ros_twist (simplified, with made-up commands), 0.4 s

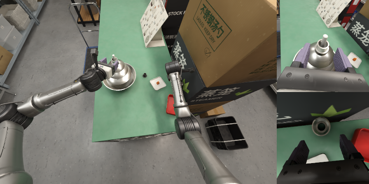R 630 -241 85, 11 -43 -90, -97 -25 0, 80. L 611 183 257, 91 -26 -32, -28 -96 0, 61. Base. Camera 221 4 715, 43 3 -90, 6 -100 0

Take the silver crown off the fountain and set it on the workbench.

right_twist: {linear: {x: 0.018, y: -0.029, z: -0.031}, angular: {x: 0.00, y: 0.01, z: -0.15}}
right_gripper: {position: 0.079}
left_twist: {linear: {x: 0.000, y: -0.001, z: 0.000}, angular: {x: 0.00, y: 0.00, z: 0.00}}
left_gripper: {position: 0.061}
cmd_vel: {linear: {x: 0.000, y: 0.000}, angular: {z: 0.000}}
